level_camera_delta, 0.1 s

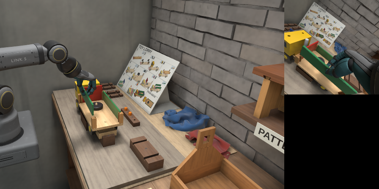R -195 377 833, -9 98 19, 88 -1 47, 2, tips 12 31 105, 20 46 105, 5 45 106. Camera 576, 2 41 91, 100 -6 0

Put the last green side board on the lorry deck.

R500503500501499500498t501510497i499496499m500495497
